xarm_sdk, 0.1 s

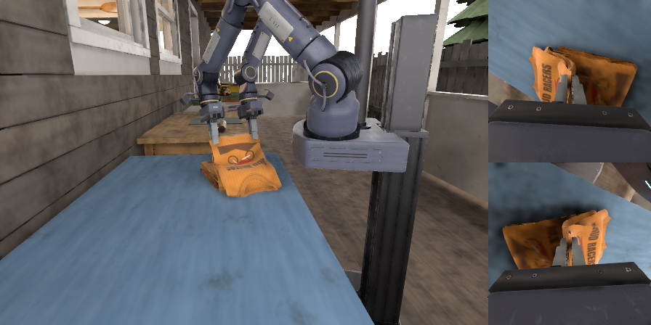R 322 -4 144, -17 21 -96, -60 76 27, 7. L 440 89 145, -17 21 -96, 60 -76 -27, 6. Base. Camera 115 1050 363, 22 -93 -28, -98 -22 -2
right.set_servo_cartesian([322.0, -3.6, 144.5, 164.4, 0.0, -141.8])
right.set_gripper_position(51)
left.set_servo_cartesian([440.1, 88.8, 144.6, -164.5, 0.1, 38.2])
left.set_gripper_position(48)
base.move(0.0, 0.0, 0.0)

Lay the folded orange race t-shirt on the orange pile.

right.set_servo_cartesian([330.9, -14.7, 130.8, 162.2, -0.1, -141.8])
right.set_gripper_position(44)
left.set_servo_cartesian([447.8, 78.5, 129.8, -162.2, 0.2, 38.2])
left.set_gripper_position(46)
base.move(0.1, -0.2, 0.0)
